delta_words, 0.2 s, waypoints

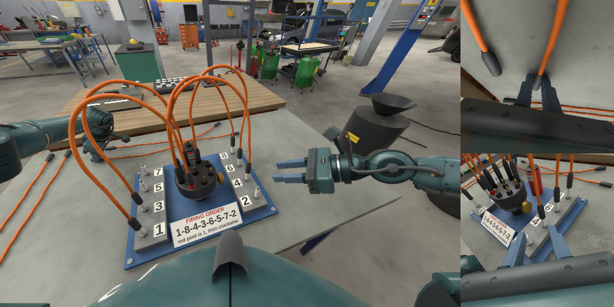R 135 320 273, -79 50 35, 41 1 91, 40. L -550 448 454, -50 86 -6, 12 0 -99, 16. Base. Head 0 43. Camera 464, 0 68 73, 100 0 0

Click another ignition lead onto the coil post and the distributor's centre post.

R right 0 L up 20 tipaway 0 close 16 B500501500 E500500
